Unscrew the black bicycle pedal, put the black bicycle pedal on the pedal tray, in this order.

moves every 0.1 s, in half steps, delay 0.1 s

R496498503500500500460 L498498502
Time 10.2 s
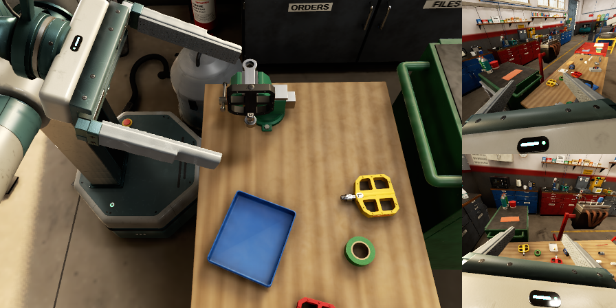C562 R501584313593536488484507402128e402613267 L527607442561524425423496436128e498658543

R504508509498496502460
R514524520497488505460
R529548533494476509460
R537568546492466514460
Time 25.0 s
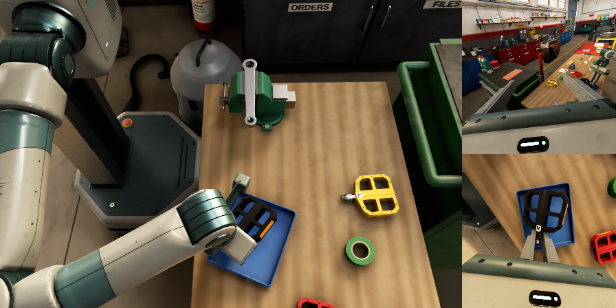C562 R498696304510599512576500435017e412644267 L528607442561524425423496436128e498658543

R493510495488500511500e536512505
R495510497486500511500e543536510
R496512499486500511500e545550514
R499516496488500511500e541544512
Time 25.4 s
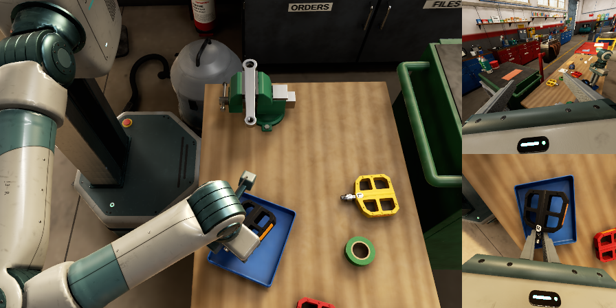C562 R497699303504600504576500434017e416643267 L527607442561524425423496436128e498658543

R507522493
R512528489
R512532489
R509526492
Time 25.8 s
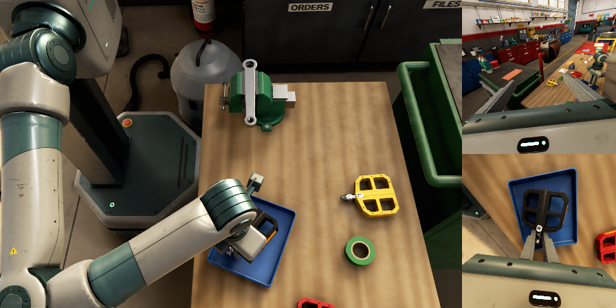C562 R499703301500600500576500435017e421649269 L527607442561524425423496436128e498658543

hold
R500504500
hold
hold
R498498500500500500523
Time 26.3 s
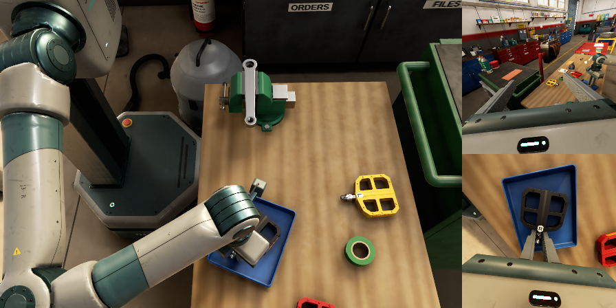C562 R500706300500600500576500435017e422651269 L527607442561524425423496436128e498658543

R498500500
hold
R498498502
hold
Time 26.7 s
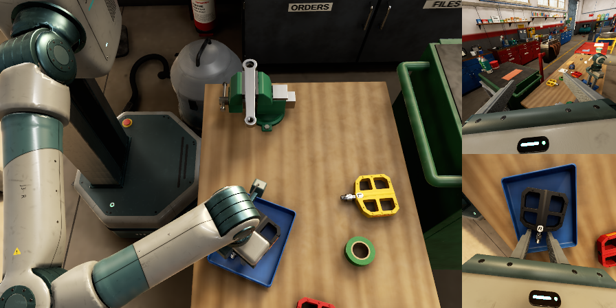C562 R500706300500600500576500435040e421651269 L527607442561524425423496436128e498658543

R498482502
R496462503
R496432503495500493500e503458493
R494406503487500486500e491438487
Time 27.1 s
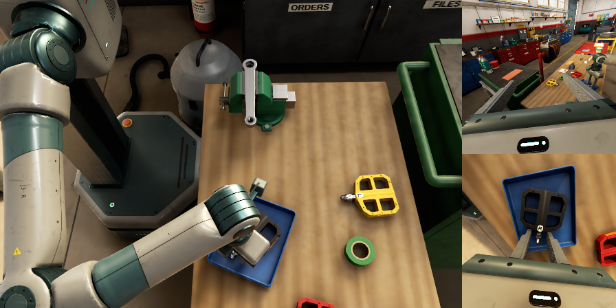C562 R500704300500600500576500434040e422651269 L527607442561524425423496436128e498658543

R491390506481500477500
R486386511476500470500
R481388516475500466500
R474390521473500466500
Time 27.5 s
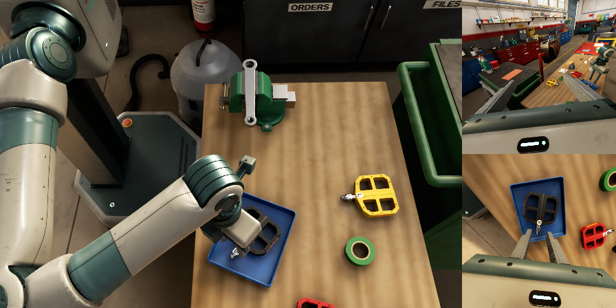C562 R499688301511599491575486435040e419638267 L527607442561524425423496436128e498658543

R468402524476500468500
R466420527479498474500
R474446521486498480500
R484470513
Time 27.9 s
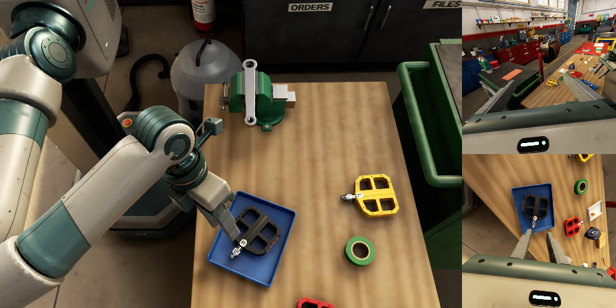C562 R494671304529593476570462439040e412624266 L527607442561524425423496436128e498658543

hold
R496496503500500500500
hold
hold
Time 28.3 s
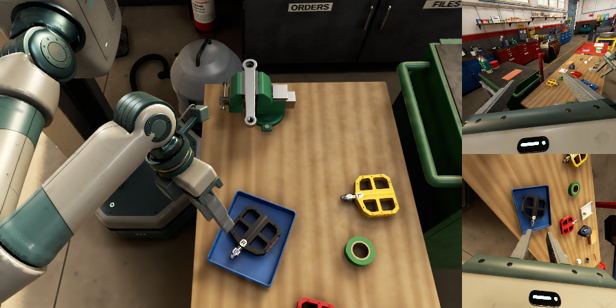C562 R493668306534590474568457441040e409620266 L527607442561524425423496436128e498658543

hold
hold
hold
hold
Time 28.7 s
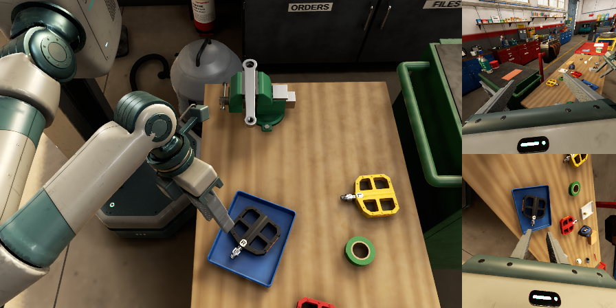C562 R493668306533591474568458441040e410620266 L527607442561524425423496436128e498658543

hold
hold
hold
hold
